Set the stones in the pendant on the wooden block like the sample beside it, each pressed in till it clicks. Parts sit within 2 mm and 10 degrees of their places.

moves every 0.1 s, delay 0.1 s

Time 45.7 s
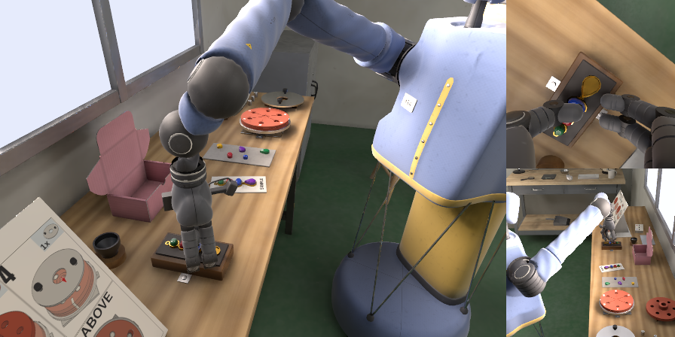C531 R472620374499600501529501404022t500479653i515522660m485523660e516513474

Rt500494510
R503508499t500495506m500499499
R502499499t500498504i500497499m500497498
R503487503t500501502i500495498m500494498
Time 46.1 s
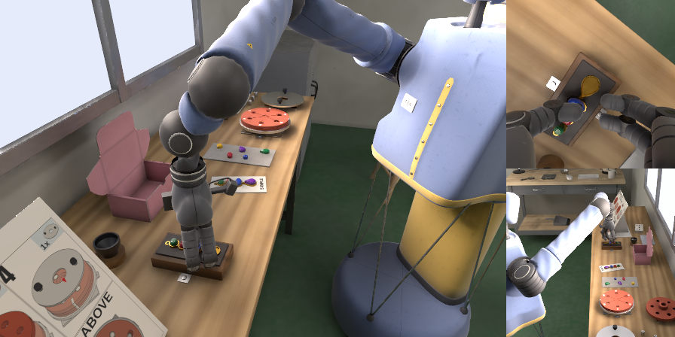C531 R472619374499600501529501404022t500478655i515522660m485522660e516513474

R505473511497500501500t500504500i500494498m500494498
R506465521495498504500t500499502i500502501m500502501e492467540
R508469530493497507500e488464556
R509475534491495509500e484471567
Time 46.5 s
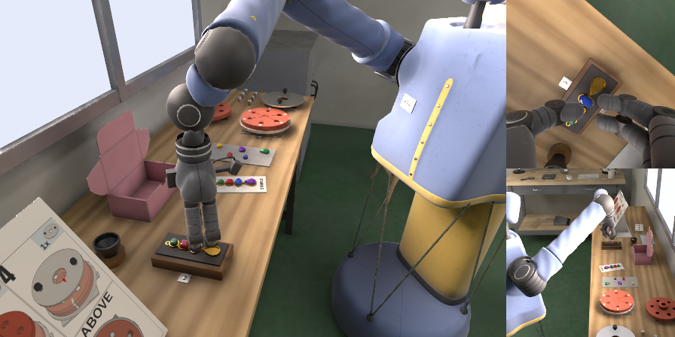C531 R474608381493600495531497405020t500478658i515520659m485520659e513500490

R509481535489493511500e482479573
R509483535488492514500e486481573
R511484538489490517500
R513485542490488519500
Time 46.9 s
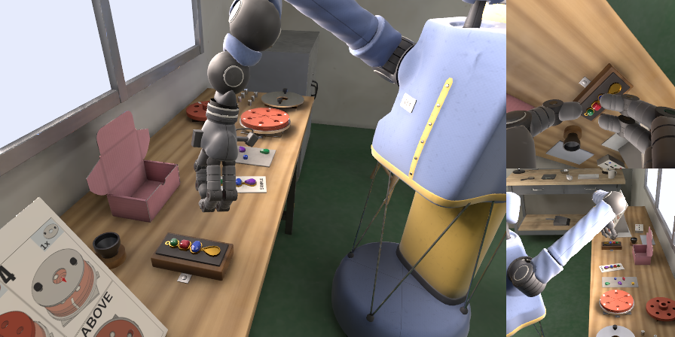C531 R477600397474594477544490411023t500477658i515522660m485522660e509490522

R514487544491487520500
R513488545492487521500e504487563
R513490545494488522500
R515491546496489524500
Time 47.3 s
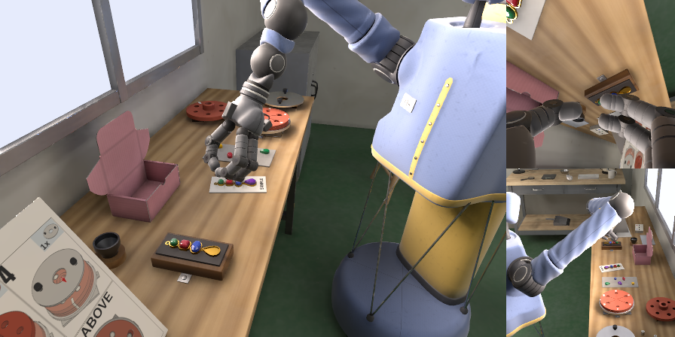C531 R481595416452578460562497422023t500477658i515522660m485522660e511483549

R514495546498490523500e507495541
R513499544501491521500e506496534
R512503539505493515500e505498525
R510505534509494509500e505498520
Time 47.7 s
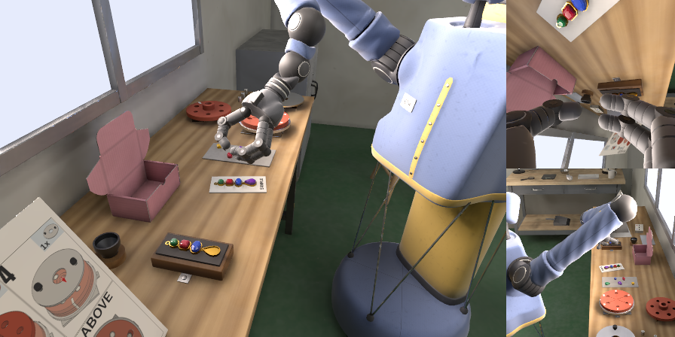C531 R487594435438562452570518431023t500477658i515522660m485522660e514481564

R507509534514494502500e506497523
R506512536519493495500e507497525
R504513538522492491500e507498526
R503514537523492488500e505500523
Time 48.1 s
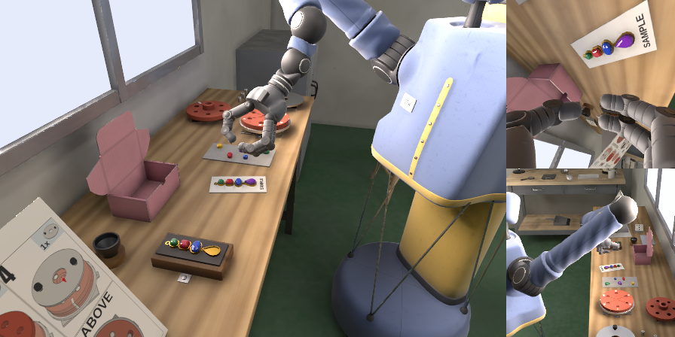C531 R489599451445574463578531445023t500477658i515522660m485522660e517479574

R502514537522491486500e503503521
R502515537521490485500e501505519
R501515538519489485500e500507517
R501516539518488484500e498508513
